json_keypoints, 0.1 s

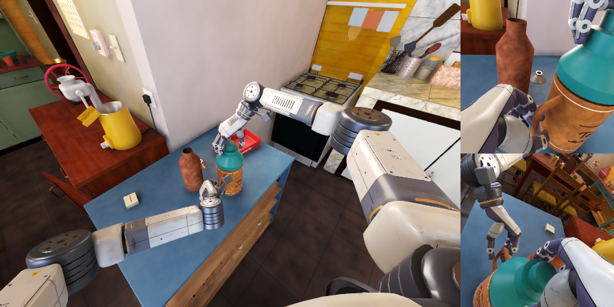R 621 -222 1001, 0 0 -100, -5 100 0, 73, tips 15 2 125, 24 90 126, 6 91 125, -10 40 66, -22 39 60. L 555 -156 862, 34 -62 -71, -88 -48 0, 18, tips 15 -31 124, 21 -63 125, 4 -63 126, -12 -64 122, -28 -66 110. Base. Head -21 43. Camera 128 -30 1467, 68 -26 -68, -36 -93 0
{"right": {"points": [621.4, -221.6, 1120.9, 623.2, -268.1, 1000.9, 619.0, -175.1, 1000.9], "thumb": [15.0, 2.5, 124.5], "index": [23.8, 90.5, 125.7], "middle": [6.5, 90.7, 125.2], "ring": [-9.7, 39.8, 66.1], "little": [-21.5, 38.6, 59.7]}, "left": {"points": [514.5, -81.4, 947.1, 538.3, -165.1, 862.4, 571.5, -147.1, 862.4], "thumb": [14.7, -30.5, 124.2], "index": [21.1, -63.2, 125.3], "middle": [3.8, -63.4, 125.6], "ring": [-12.5, -64.3, 122.0], "little": [-27.9, -66.2, 109.6]}, "base": [0.0, 0.0, 0.000], "head": [-0.368, 0.747]}

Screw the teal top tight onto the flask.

{"right": {"points": [621.5, -220.3, 1120.8, 645.0, -260.7, 1000.9, 597.9, -180.4, 1000.8], "thumb": [14.9, 2.6, 124.5], "index": [23.8, 90.9, 125.7], "middle": [6.5, 90.6, 125.2], "ring": [-9.7, 40.5, 65.3], "little": [-20.5, 38.8, 59.7]}, "left": {"points": [514.4, -81.2, 946.9, 538.2, -164.9, 862.2, 571.4, -147.0, 862.2], "thumb": [14.8, -30.4, 124.2], "index": [21.1, -63.7, 125.3], "middle": [3.7, -63.3, 125.1], "ring": [-12.5, -64.2, 122.1], "little": [-27.9, -66.1, 109.5]}, "head": [-0.367, 0.747]}
